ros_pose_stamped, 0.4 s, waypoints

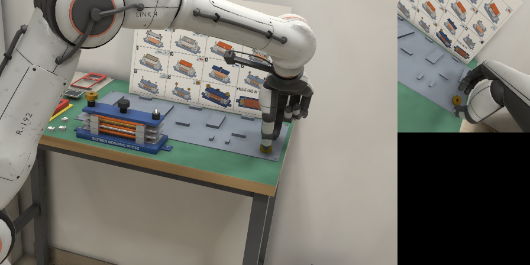R 647 -336 45, 0 0 -100, 100 4 0, 41, tips 21 35 177, 34 97 178, 9 97 178, -14 57 94, -30 56 84. Base. Camera -388 -464 523, 87 25 -43, 32 -94 9
pose: {position: {x: 0.6472, y: -0.3356, z: 0.0448}, orientation: {x: -0.693, y: -0.721, z: 0.001, w: 0.001}}
gripper: {position: 0.0408}
thumb: {thumb_x: 0.0209, thumb_y: 0.0353, thumb_z: 0.1770}
index: {index_x: 0.0338, index_y: 0.0973, index_z: 0.1781}
middle: {middle_x: 0.0089, middle_y: 0.0974, middle_z: 0.1776}
ring: {ring_x: -0.0143, ring_y: 0.0569, ring_z: 0.0937}
little: {little_x: -0.0301, little_y: 0.0558, little_z: 0.0842}
base: {forward: 0.0000, left: 0.0000, turn_left: 0.000}

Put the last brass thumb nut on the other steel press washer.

pose: {position: {x: 0.6475, y: -0.3341, z: 0.0212}, orientation: {x: -0.693, y: -0.721, z: 0.004, w: -0.002}}
gripper: {position: 0.0406}
thumb: {thumb_x: 0.0210, thumb_y: 0.0353, thumb_z: 0.1770}
index: {index_x: 0.0339, index_y: 0.0975, index_z: 0.1784}
middle: {middle_x: 0.0089, middle_y: 0.0970, middle_z: 0.1775}
ring: {ring_x: -0.0144, ring_y: 0.0568, ring_z: 0.0937}
little: {little_x: -0.0300, little_y: 0.0559, little_z: 0.0839}
base: {forward: -0.0001, left: -0.0001, turn_left: 0.000}
